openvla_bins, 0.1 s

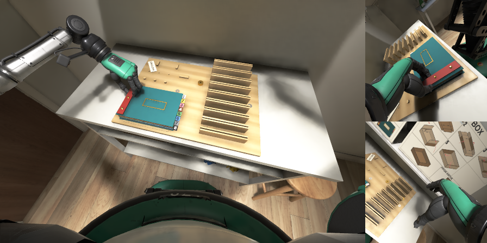R 277 -223 164, 0 50 87, 2 -87 50, 96, tips 15 -12 123, 21 106 124, 4 106 125, -13 107 122, -28 104 102. L -198 -116 510, 3 55 84, -96 -23 18, 19, tips 15 -26 125, 24 -60 126, 7 -59 125, -11 -43 56, -22 -42 51. Base. Head 1 52. Camera 446, 0 -49 -87

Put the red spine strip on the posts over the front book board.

128 128 128 128 128 128 255 128 128 128 128 128 128 128 128 128 128 128 128 128 128 128 128 128 128 128 128 128 11 128 128 128 128 128 127 128 128 128 128 128 128 128 128 128 128 128 128 128 128
